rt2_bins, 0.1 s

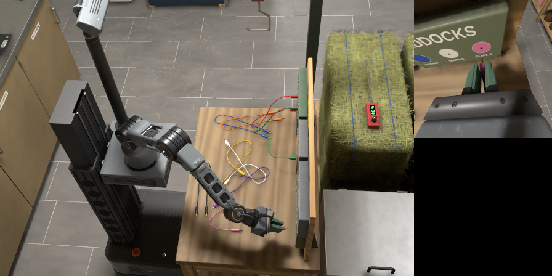R 672 -298 107, 86 3 -51, 4 -100 0, 12. Base. Camera 699 -1162 1812, -17 59 -79, 98 14 -10

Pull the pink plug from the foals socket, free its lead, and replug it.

0 130 128 127 128 128 127 255 128 128 128
